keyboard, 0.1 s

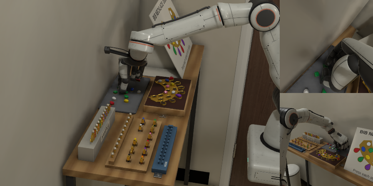R -45 830 1632, -17 99 0, -7 -1 100, 0, tips 24 50 155, 26 81 156, 9 62 98, -14 57 88, -30 57 79. Base. Camera 1685, 2 46 89, 100 -4 0

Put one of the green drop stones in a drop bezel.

> d1 r4 w1 x1 middle 0 1 -2 little -1 1 -1
